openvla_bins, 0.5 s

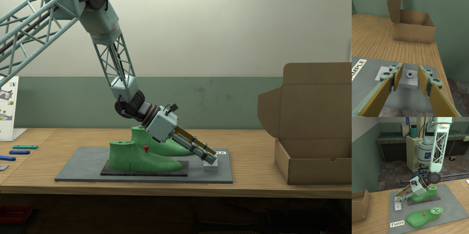R 118 136 1713, 83 55 11, -5 27 -96, 44. Base. Camera 662, -1 -96 -27

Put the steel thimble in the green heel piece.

128 128 128 128 128 128 0 128 128 128
